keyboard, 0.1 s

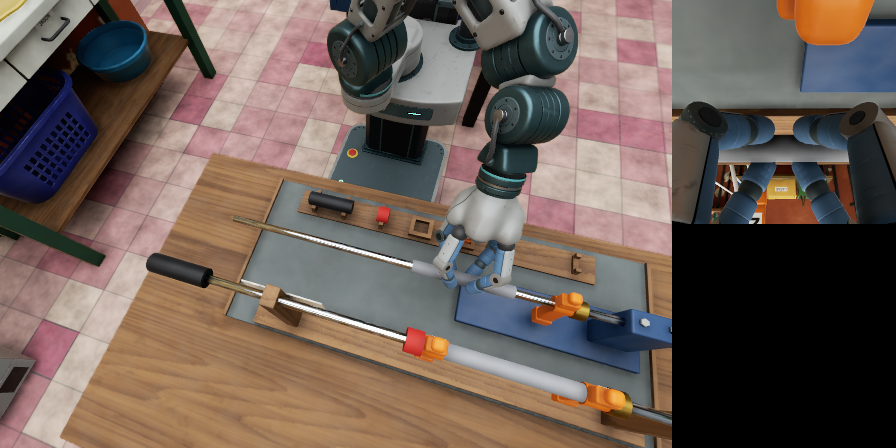R 167 557 154, -17 82 -55, 50 -41 -76, 28, tips 0 -24 156, 23 0 156, 0 23 156, -23 0 156. Base. Camera 681, -7 91 42, 100 7 0

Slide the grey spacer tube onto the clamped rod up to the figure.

> d12 s4 x15
